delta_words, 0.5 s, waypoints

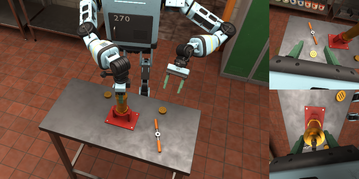R -55 939 771, 0 100 0, 2 0 100, 62. L 204 942 822, -31 67 -68, -91 0 41, 66. Base. Camera 1140, 1 76 65, 100 -1 0

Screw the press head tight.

R cw 1 open 26 B500500500
